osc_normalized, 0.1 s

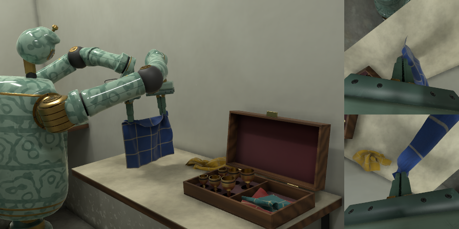R 568 -116 240, 3 -2 -100, -73 68 -4, 2. L 417 -116 242, 0 0 -100, 69 72 0, 2. Base. Camera -373 -1504 586, 57 80 -21, 80 -59 -8

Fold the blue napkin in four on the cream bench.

[-0.004, 0.018, -0.032, -0.002, -0.014, -0.007, 0.90, -0.004, 0.019, -0.034, -0.008, -0.005, 0.006, 1.00, 0.000, 0.000, 0.000]
